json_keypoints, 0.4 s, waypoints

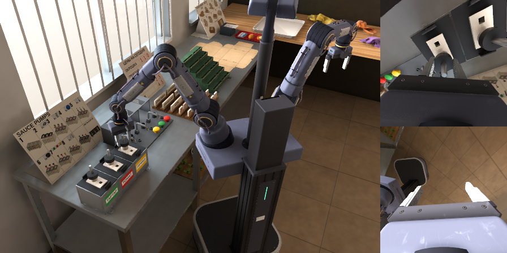R 182 -567 377, 0 0 -100, 0 -100 0, 110. L 165 585 172, 0 0 -100, -23 97 0, 44. Base. Camera -1102 655 1232, 75 -24 -62, -30 -95 0
{"right": {"points": [181.8, -566.8, 496.9, 181.6, -501.6, 376.9, 181.6, -631.6, 376.8]}, "left": {"points": [164.4, 584.9, 291.9, 157.5, 616.2, 171.9, 172.1, 553.8, 172.0]}, "base": [0.0, 0.0, 0.000]}

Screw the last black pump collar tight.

{"right": {"points": [181.8, -566.5, 497.0, 181.7, -501.4, 377.0, 181.7, -631.4, 376.9]}, "left": {"points": [164.2, 584.4, 291.3, 181.4, 604.6, 171.4, 149.1, 563.9, 171.2]}}
